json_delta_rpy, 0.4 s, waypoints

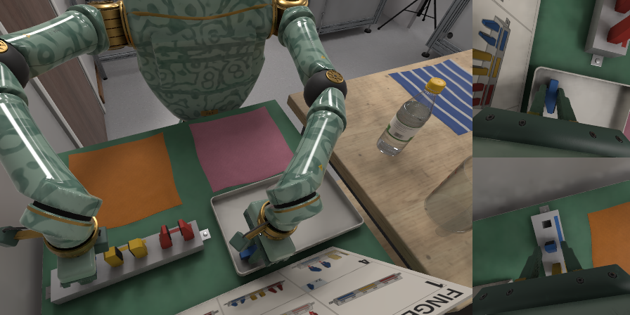R 642 -306 64, 3 -25 -97, -99 -16 1, 38. L 667 15 22, 4 -27 -96, -99 -15 0, 21. Base. Camera 835 -77 595, -59 16 -80, 21 98 4

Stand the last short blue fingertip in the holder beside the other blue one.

{"right": {"position": {"x": -4.6, "y": 10.5, "z": 37.6}, "rotation": {"roll": 2.0, "pitch": 2.5, "yaw": 10.0}}, "left": {"position": {"x": -7.9, "y": -1.9, "z": 41.4}, "rotation": {"roll": -1.4, "pitch": 3.2, "yaw": 7.6}, "grip": 0.00}, "base": {"forward": 0.1, "left": -0.1, "turn_left": 0.0}}
